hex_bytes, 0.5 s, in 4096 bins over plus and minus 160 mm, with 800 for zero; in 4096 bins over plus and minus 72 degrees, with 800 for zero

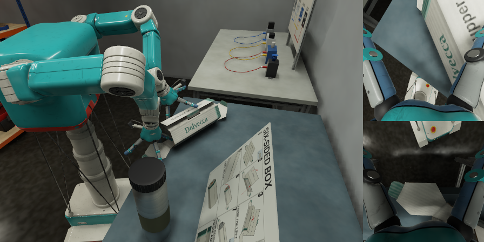R -137 635 642, -7 100 -3, 89 8 45, 126, tips 0 -105 99, 104 0 100, 0 105 99, -104 0 100. L -24 553 829, 46 85 27, 81 -28 -51, 126, tips 0 105 99, 104 0 100, 0 -104 100, -105 0 99. Base. Camera 1430, -1 60 80, 100 2 0

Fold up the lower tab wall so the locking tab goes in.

8008008008008008000008008008008008008008008047F48008008007F184D80C8317D5838000800800800800800800800800800800800800800800800
